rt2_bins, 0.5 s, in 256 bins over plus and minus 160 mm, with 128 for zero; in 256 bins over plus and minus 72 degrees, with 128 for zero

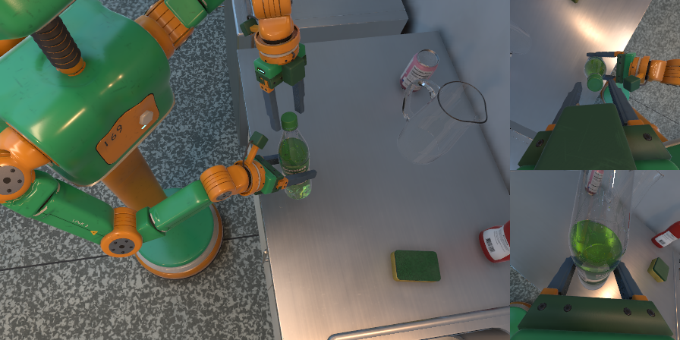R 387 206 99, 37 77 -52, 92 -22 32, 59. L 329 210 251, 31 -9 -95, -20 -98 3, 51. Camera 483 -128 841, -21 33 -92, 80 60 3

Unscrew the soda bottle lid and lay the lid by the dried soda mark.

0 128 128 128 128 128 128 100 128 128 129 129 128 128 253
